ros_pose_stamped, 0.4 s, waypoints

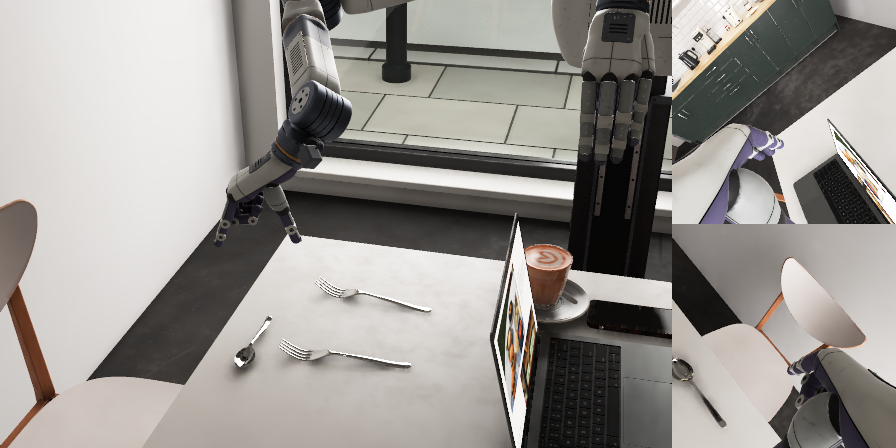R 538 -523 132, 2 0 -100, 34 -94 1, 72, tips 15 -12 123, 16 105 124, 6 44 74, -10 41 66, -21 39 60. L 623 -46 394, 0 0 -100, -100 0 0, 96, tips 15 12 123, 21 -106 124, 4 -106 125, -13 -107 122, -28 -104 102. Camera 1664 -33 843, -83 -27 -49, -29 96 -3
right_pose: {position: {x: 0.5377, y: -0.5227, z: 0.1322}, orientation: {x: 0.985, y: 0.173, z: 0.012, w: 0.001}}
right_gripper: {position: 0.0719}
right_thumb: {thumb_x: 0.0151, thumb_y: -0.0123, thumb_z: 0.1230}
right_index: {index_x: 0.0156, index_y: 0.1055, index_z: 0.1238}
right_middle: {middle_x: 0.0060, middle_y: 0.0437, middle_z: 0.0744}
right_ring: {ring_x: -0.0100, ring_y: 0.0405, ring_z: 0.0662}
right_little: {little_x: -0.0212, little_y: 0.0390, little_z: 0.0600}
left_pose: {position: {x: 0.6234, y: -0.0456, z: 0.3936}, orientation: {x: 0.707, y: -0.707, z: -0.001, w: 0.000}}
left_gripper: {position: 0.0960}
left_thumb: {thumb_x: 0.0150, thumb_y: 0.0120, thumb_z: 0.1231}
left_index: {index_x: 0.0211, index_y: -0.1056, index_z: 0.1242}
left_middle: {middle_x: 0.0040, middle_y: -0.1062, middle_z: 0.1253}
left_ring: {ring_x: -0.0126, ring_y: -0.1069, ring_z: 0.1215}
left_little: {little_x: -0.0281, little_y: -0.1044, little_z: 0.1022}

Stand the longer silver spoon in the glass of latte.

right_pose: {position: {x: 0.5438, y: -0.5083, z: 0.1342}, orientation: {x: 0.985, y: 0.172, z: 0.010, w: 0.002}}
right_gripper: {position: 0.0717}
right_thumb: {thumb_x: 0.0149, thumb_y: -0.0120, thumb_z: 0.1231}
right_index: {index_x: 0.0158, index_y: 0.1056, index_z: 0.1242}
right_middle: {middle_x: 0.0058, middle_y: 0.0431, middle_z: 0.0752}
right_ring: {ring_x: -0.0100, ring_y: 0.0407, ring_z: 0.0661}
right_little: {little_x: -0.0216, little_y: 0.0384, little_z: 0.0606}
left_pose: {position: {x: 0.6232, y: -0.0456, z: 0.3936}, orientation: {x: 0.707, y: -0.707, z: 0.000, w: 0.000}}
